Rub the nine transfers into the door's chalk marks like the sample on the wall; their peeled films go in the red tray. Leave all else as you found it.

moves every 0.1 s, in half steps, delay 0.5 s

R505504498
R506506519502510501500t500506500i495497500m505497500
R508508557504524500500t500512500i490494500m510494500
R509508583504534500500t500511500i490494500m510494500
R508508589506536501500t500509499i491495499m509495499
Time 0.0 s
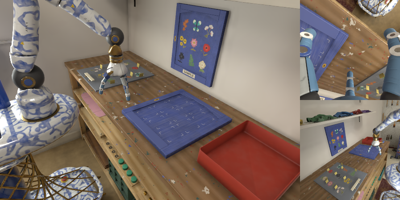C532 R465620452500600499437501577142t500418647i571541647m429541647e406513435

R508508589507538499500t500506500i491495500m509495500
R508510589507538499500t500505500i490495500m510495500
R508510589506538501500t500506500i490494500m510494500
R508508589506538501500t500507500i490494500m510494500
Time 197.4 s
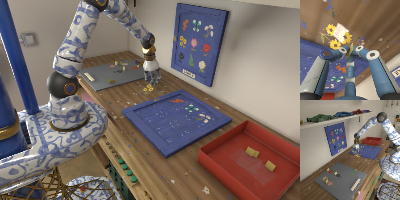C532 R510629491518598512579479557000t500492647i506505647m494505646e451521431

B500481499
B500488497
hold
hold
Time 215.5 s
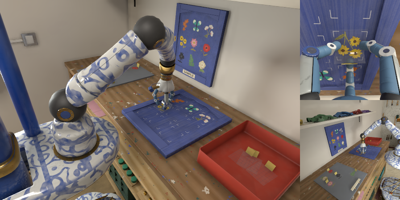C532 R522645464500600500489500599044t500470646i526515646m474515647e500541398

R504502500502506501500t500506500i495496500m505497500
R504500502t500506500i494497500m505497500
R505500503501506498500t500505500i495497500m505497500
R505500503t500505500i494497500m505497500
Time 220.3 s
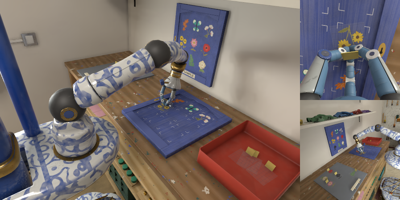C532 R526646467478593472471522593000t500493645i507501645m495504645e507562414

R497488494502502496500
R497484494506504494500
R495482493511510488500
R493482492519516483500
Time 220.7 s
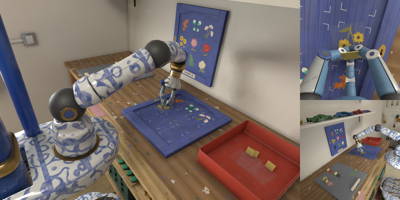C532 R526646467479593471469522593000t500493645i506501645m494504645e507562414

R491482488522518480500
R491482488523520478500
R490484490523520478500
R490486490522518480500
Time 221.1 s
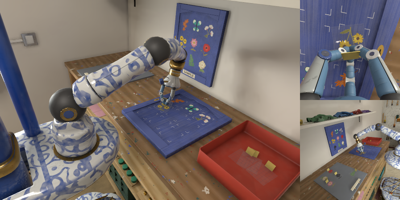C532 R525643467482595476474519595000t500493645i506501645m494504645e506557411

R493492492516512488500
R498496495
hold
hold
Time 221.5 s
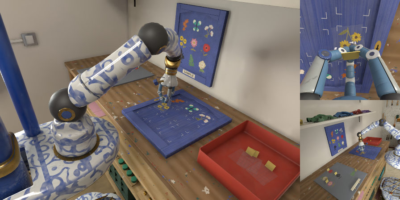C532 R524639465495600493489506599000t500493645i506501645m494504645e501543400

R495494493
R491486488
R485482485m524484480
R484482484
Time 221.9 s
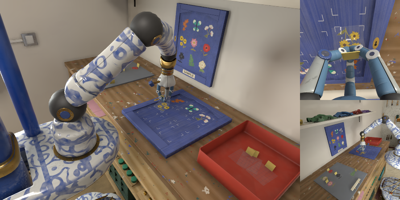C532 R523638465500600500494500600000t500493645i506501645m494504645e498538396

R482484483
R482480483
R485456485500502500500e476474482
R490430485500506500500i475490481e467468477
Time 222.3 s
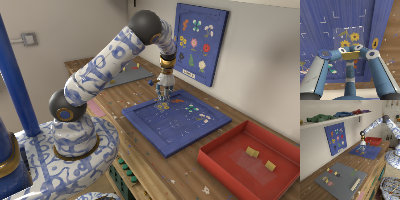C532 R521636463500600500494500600000t500493645i506501645m494504645e496536395

R507420470500508500500e463466471
R526426453500508500500e466472466
R547454435t500516490e481482460
R559484421e495494459
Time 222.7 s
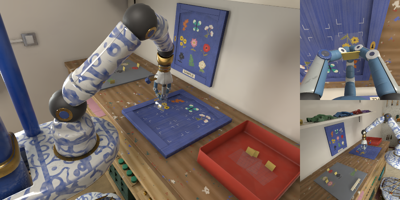C532 R518630461500600500495500600000t500493645i506501645m494504646e492531391

R567500411
R568504409
R567504411
R567504411
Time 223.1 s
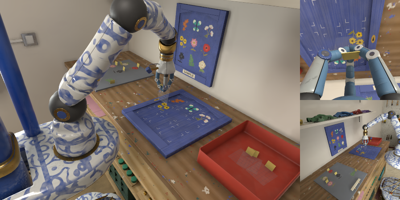C532 R523615452501600501500499600000t500493645i506501645m494504646e486526384

R567502411
R567502411e511514463
R567502411e516518463
R567502411e517520466
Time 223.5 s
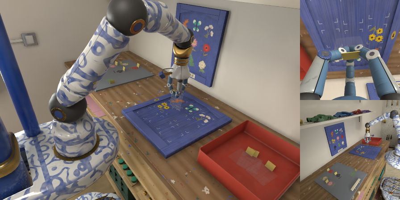C532 R538615432500600501500499600000t500493645i506501645m494504646e487526374

R567502411499500497500e516520470
R567502411e517524473
R565502410e521526475
R565504410e522530476
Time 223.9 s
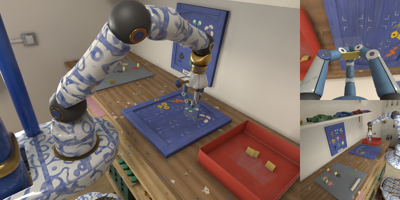C532 R550615416500600501500499600000t500493645i506501645m494504646e490530366

R567504411e525534479
R566506413e529538484
R561522422e530542487
R553542433e531544490
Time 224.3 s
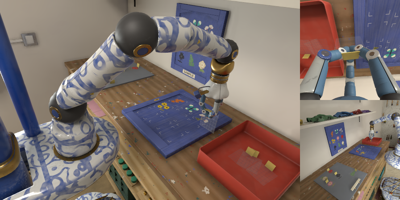C532 R564615398500600500500500600000t500493645i506501645m494504646e494536359

R536566458e525540491
R520582484e521534495
R516582504e520532504
R520572513e525534513
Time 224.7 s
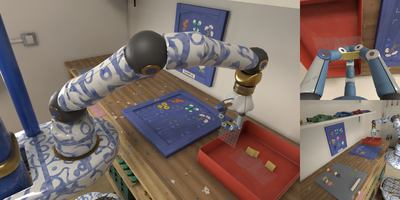C532 R578617381500600501500499600000t500493645i506501645m494504646e501545355

R528560520m525484479e529538523
R533552523i476490482
R537550527
R537542525
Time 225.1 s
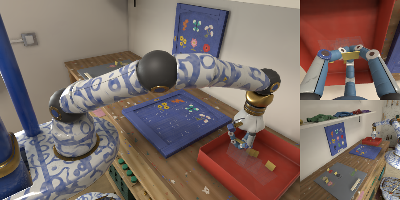C532 R583632376500600500499500600000t500493645i506501645m494504646e507554353

R522526514
hold
hold
R499502497
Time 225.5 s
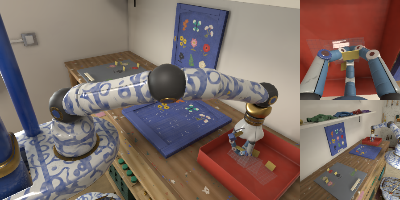C532 R590643381500600500499500600000t500493645i506501645m494504646e513564359

R501504498
Rm526484478
Rt500511494i483492489m519488486
Rt500503498i495497497m506496496
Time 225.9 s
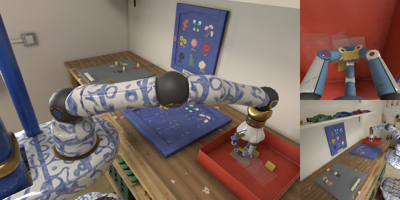C532 R593646383500600500499500600000t500493644i506501645m494504646e516568362

Rt500499500i501500500m499500500
Rt500499500i501501500
Rt500499500i501501500m499501500
Rt500498499i501501499m498501499
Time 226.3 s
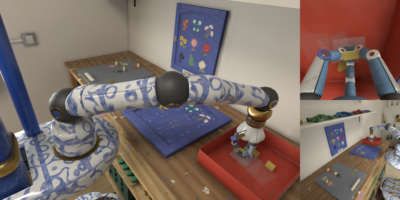C532 R593646383500600500499500600000t500493644i506501645m494504646e516568362

Rt500494500i506504500m493504499
Rt500489501i510507501m489506500
Rm491505501
Ri506505501
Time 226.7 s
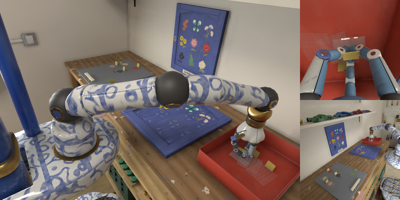C532 R593646383500600500499500600003t500491645i508503645m492506647e516568362

Rt500497501m498500500
Rm499500500
R499498497
R499490497i501501500
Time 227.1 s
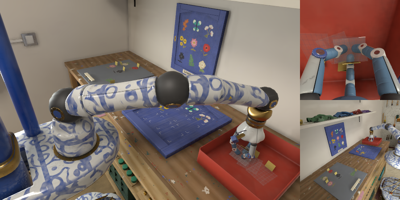C532 R593646383500600500499500600022t500481646i516508646m483511646e516568362

R499474497
R499442497
R499410497
R499392497
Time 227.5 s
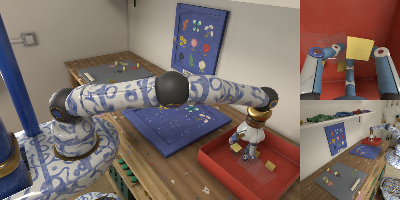C532 R593646383500600500499500600027t500478646i518510646m481511647e516568362

R499400497
R498440499
hold
hold
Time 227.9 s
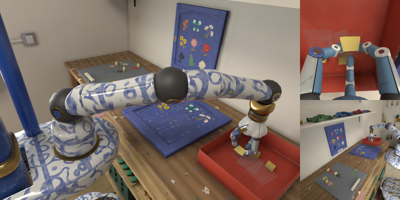C532 R593634383501600500499500600028t500478647i519511646m481511647e514563363

hold
hold
R500502496
hold
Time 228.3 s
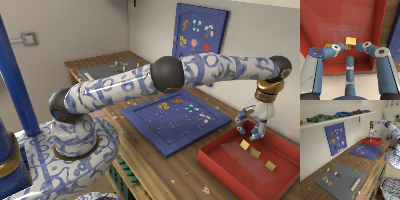C532 R593620383501600500500500600028t500478647i519511646m481511647e513559366

hold
hold
R499504502
R498504517500502500500
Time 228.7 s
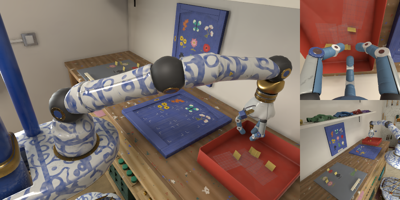C532 R593620383500600500500500600028t500478647i519511646m481511647e513560366

R496506545500506500500
R493508580498508499500
R486512613498510499500
R475514641498514499500e497484585
R463516664498518499500e490482602
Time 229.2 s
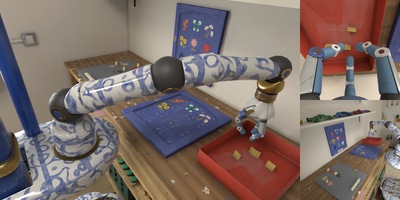C532 R593621386500600500501500600028t500478647i519511646m481511647e513560366

R447516681497522496500e481478610
R429514692497524496500e468478617
R411514695500528496500e457476620
R395510696504530493500e445472621
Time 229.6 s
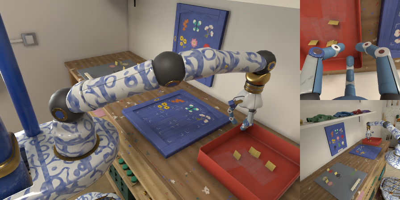C532 R590623407501600498508502600028t500478647i519511646m481511647e513558378

R381508688505534491500e430472615
R371504678507536492500e420476609
R363500662510538494500e412476598
R359496644513538493500e406474583
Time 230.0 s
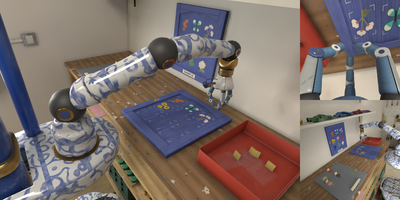C532 R574626452504600496528503596028t500478647i519511646m481511647e508554402

R360490626513536493500e404474571
R366488611515534494500e407478558
R377488592515532497500e411480545
R389486574515530497500e421482532
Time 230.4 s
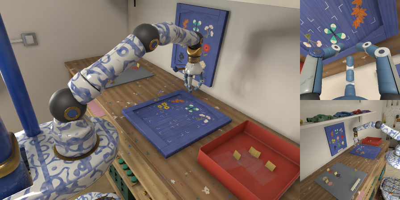C532 R551627484509600498549497587028t500478647i519511646m481511647e492549425

R405486557514526499500e433484523
R424488543513520501500e447488514
R445490529509514500500e460492510
R466494516506508501500e477496505
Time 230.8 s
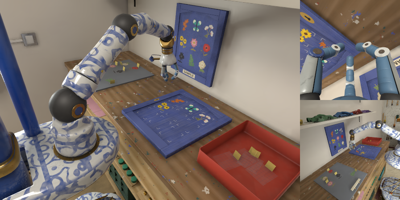C532 R524624509515599505569486572028t500478647i519511646m481511647e473545437

hold
R497500496
R500500496500500500500
R499500497
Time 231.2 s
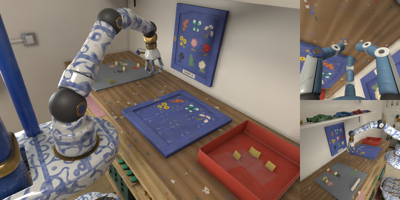C532 R507621519517598511578480559028t500478647i519511646m481511647e461542441

hold
B500502500
B500506500
B500511500
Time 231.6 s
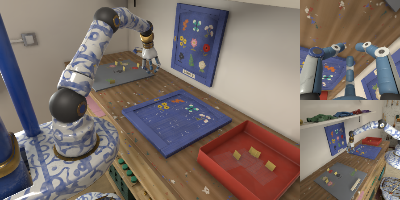C532 R506621520517598512579479557028t500478647i519511646m481511647e460541441

B500517500
B500522500
B500526500
B500530501
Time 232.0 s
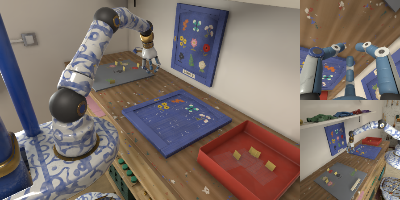C532 R505621521517598512579480557028t500478647i519511646m481511647e459542442

B500536501
B500542502
R499500493 B500545502
B499547501
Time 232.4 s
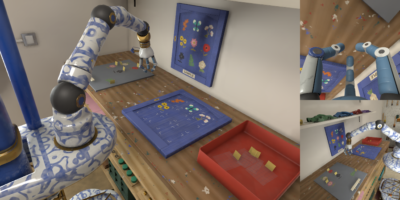C532 R500622530517598512579480557028t500478647i519511646m481511647e454537445

B500549501
B500551501
R498502495 B500552501
R501502494 B499553501
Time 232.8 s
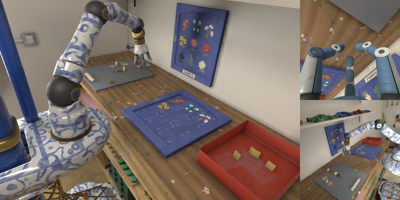C532 R490621541517598512579480557028t500478647i519511646m481511647e444536457

B498553503
B501553501
R512510507 B502553500
B499552501
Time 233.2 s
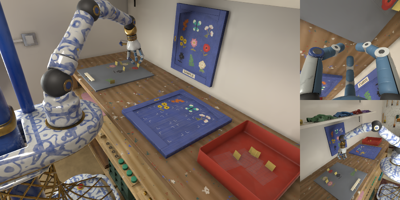C532 R476620557517598512579479557028t500478647i519511646m481511647e433537475

B499550501
R506504501 B500548500
B500546501
B500542500
